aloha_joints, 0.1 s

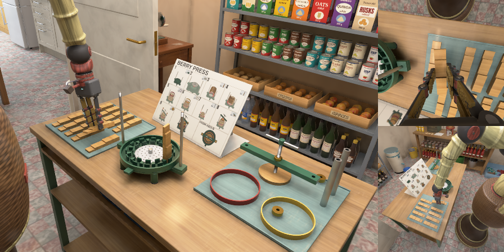R joints -45 43 21 100 -30 20 38, 434 334 87, 10 -15 -98, -57 80 -18, 28. Torso joints 393. Base. Camera 314 -773 678, 37 79 -48, 91 -40 4
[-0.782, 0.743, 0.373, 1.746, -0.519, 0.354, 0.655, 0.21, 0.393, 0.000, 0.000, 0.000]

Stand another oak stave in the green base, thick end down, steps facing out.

[-0.816, 0.842, 0.274, 1.638, -0.502, 0.672, 0.438, 0.14, 0.393, 0.000, 0.000, 0.000]
